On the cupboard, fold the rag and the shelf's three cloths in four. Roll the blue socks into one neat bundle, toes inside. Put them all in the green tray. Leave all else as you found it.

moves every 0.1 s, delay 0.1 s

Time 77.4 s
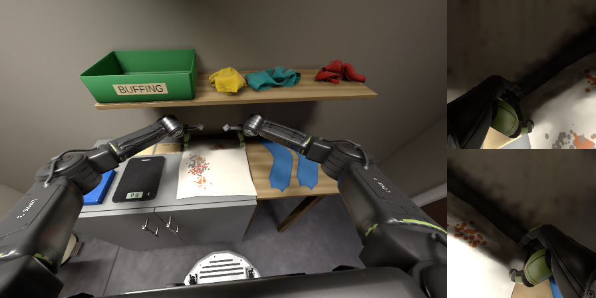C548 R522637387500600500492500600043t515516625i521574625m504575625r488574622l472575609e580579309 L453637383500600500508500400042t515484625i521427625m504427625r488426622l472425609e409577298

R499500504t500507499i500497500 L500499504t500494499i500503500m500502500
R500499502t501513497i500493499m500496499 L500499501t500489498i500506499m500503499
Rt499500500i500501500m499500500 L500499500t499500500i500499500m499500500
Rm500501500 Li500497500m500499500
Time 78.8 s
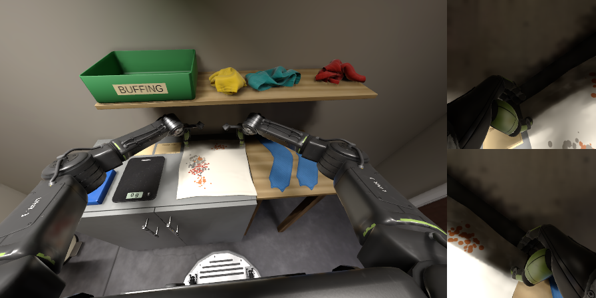C548 R522638390500600500492500600036t515521624i521572625m504572625r488573622l472575609e578579310 L453637385500600500508500400036t515479624i521428625m504428625r488427622l472425609e411577299

R501504495 L501504499
R500503496 L500504499
R501502498 L500502499501500500500
R500500498
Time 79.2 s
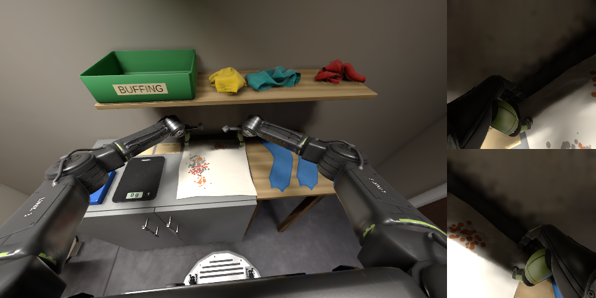C548 R522639389501600500493500600036t515521624i521572625m504572625r488573622l472575609e578580309 L453639385500600500509500400036t515479624i521428625m504428625r488427622l472425609e412578299

hold
hold
hold
R500500499 L500500498
R500501499 L500501498
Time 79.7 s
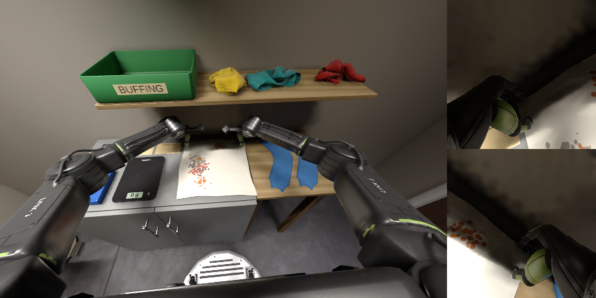C548 R522640388501600500493500600036t515521624i521572625m504572625r488573622l472575609e578580309 L453640385500600500508501400036t515479624i521428625m504428625r488427622l472425609e412578299

R500502499 L500502499
L500502499
Rt500500501m500500501 L500502499
R500502499t500503500i500499500r500494500l500495500 L500502500
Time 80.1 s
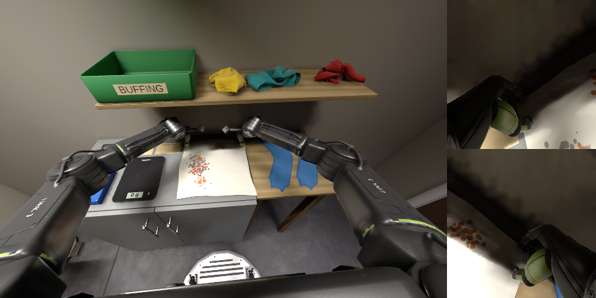C548 R522640389500600500493500600036t515521624i521572625m504572625r488573622l472575609e578581309 L453641385500600500508500400036t515479624i521428625m504428625r488427622l472425609e412579299

Rt501508499i500497500m500499500 L500502500
Ri500496500m500498500r500495500l500495500 L500501499
Rt500504500i500498500 L500501499
Rt500503500i500497500m500498500r500498500l500498500 L500502499t500499500r500504500l500503500
